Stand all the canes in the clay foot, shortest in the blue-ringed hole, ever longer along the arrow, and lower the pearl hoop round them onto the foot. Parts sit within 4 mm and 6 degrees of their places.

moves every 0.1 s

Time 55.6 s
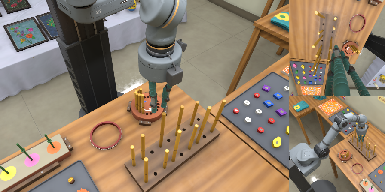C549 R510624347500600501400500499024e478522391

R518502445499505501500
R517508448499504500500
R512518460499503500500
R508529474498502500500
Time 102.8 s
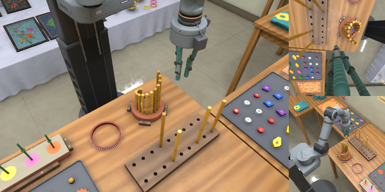C549 R533628385500600501400500506024e495516409

R546498467
R547499467
R547499466
R545499467
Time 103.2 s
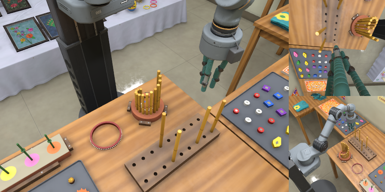C549 R552627371499600501400499506024e509530403

R537503472
R527508479
R515516488
R506520495
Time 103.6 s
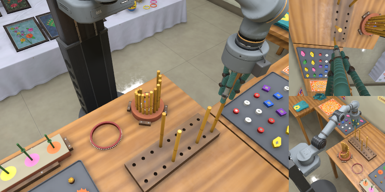C549 R564631363500600501400500506024e519547399

R502514498
R501505499499500500500
hold
hold
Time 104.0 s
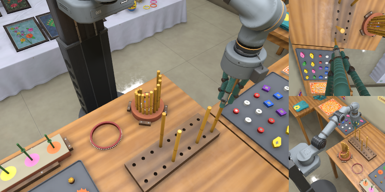C549 R565635362500600500400500506024e520549399

R500500500500500500484
hold
hold
hold
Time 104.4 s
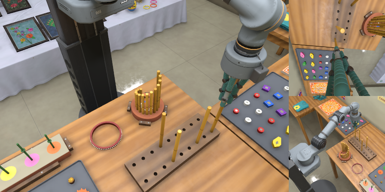C549 R565635362500600500400500506012e520549399

hold
hold
R500497500500500500496
R500487500500500500504
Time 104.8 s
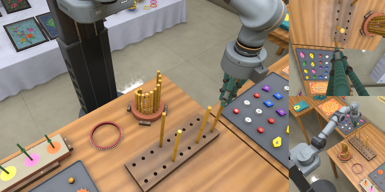C549 R565634362500600500400500506011e520549399

R499476500
R495472504
R489476510500500500500
R479486519e477461509
